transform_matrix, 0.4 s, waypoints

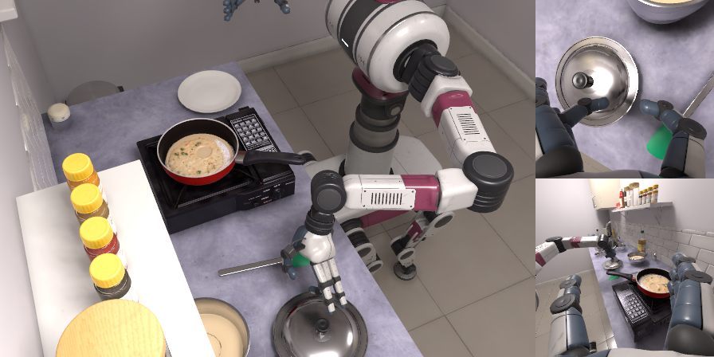R 407 -88 378, 40 91 -7, 92 -40 0, 126, tips 0 -75 145, 23 74 147, 0 74 147, -23 74 147. L 563 530 93, 36 30 -88, 34 -92 -18, 40, tips 0 30 129, 23 -102 129, 0 -28 131, -23 -100 132. Camera 867 1054 1176, -25 -59 -77, -92 40 0
right matrix: 0.025 0.917 0.399 0.407 0.065 -0.400 0.914 -0.088 0.998 0.004 -0.070 0.378; gripper: 0.126; thumb: 0.000 -0.075 0.145; index: 0.023 0.074 0.147; middle: 0.000 0.074 0.147; ring: -0.023 0.074 0.147
left matrix: 0.869 0.343 0.356 0.563 0.240 -0.922 0.303 0.530 0.433 -0.178 -0.884 0.093; gripper: 0.040; thumb: 0.000 0.030 0.129; index: 0.023 -0.102 0.129; middle: 0.000 -0.028 0.131; ring: -0.023 -0.100 0.132

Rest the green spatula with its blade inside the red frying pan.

right matrix: 0.024 0.917 0.399 0.407 0.066 -0.399 0.914 -0.088 0.998 0.004 -0.070 0.378
left matrix: 0.996 0.064 0.060 0.593 0.054 -0.986 0.157 0.467 0.069 -0.154 -0.986 0.081; middle: 0.000 -0.027 0.131; ring: -0.023 -0.102 0.129
